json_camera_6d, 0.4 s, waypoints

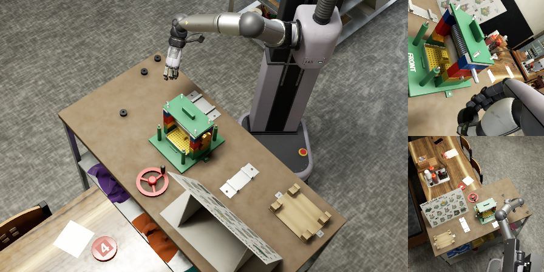R -111 -241 1901, -6 54 84, -29 80 -53, 22, tips 11 19 106, 18 53 106, 6 54 106, -11 73 102. Base. Camera 1646, 6 -54 -84
{"arm": {"position": [-0.111, -0.241, 1.901], "rotation": [0.956, 0.273, -0.106, -0.286, 0.797, -0.532], "gripper": 0.022, "thumb": [0.011, 0.019, 0.106], "index": [0.018, 0.053, 0.106], "middle": [0.006, 0.054, 0.106], "ring": [-0.011, 0.073, 0.102]}, "base": [0.000, 0.000, 0.000]}

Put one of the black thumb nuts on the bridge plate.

{"arm": {"position": [-0.084, -0.191, 1.805], "rotation": [0.998, 0.046, 0.037, -0.018, 0.839, -0.544], "gripper": 0.007, "thumb": [0.012, 0.047, 0.098], "index": [0.017, 0.045, 0.104], "middle": [0.004, 0.038, 0.098], "ring": [-0.011, 0.073, 0.102]}, "base": [0.000, 0.000, 0.000]}
